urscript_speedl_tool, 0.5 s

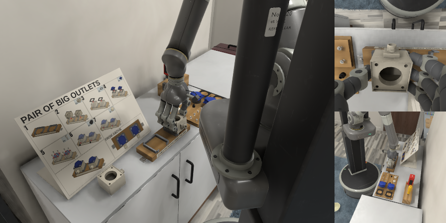R 31 599 781, 1 100 -1, -66 -1 -75, 59, tips 0 -41 175, 30 41 177, 0 41 177, -30 41 178. Base. Camera 674, 0 58 81, 100 1 0

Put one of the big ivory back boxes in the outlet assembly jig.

speedl(in_tool([-0.001, 0.001, -0.017, 0.00, -0.12, -0.03]), a=5)
rq_move(182)
set_thumb([0.000, 0.000, 0.000])
set_index([0.000, 0.000, 0.000])
set_middle([0.000, 0.000, 0.000])
set_ring([0.000, 0.000, 0.000])
set_base([0.000, 0.000, 0.000])
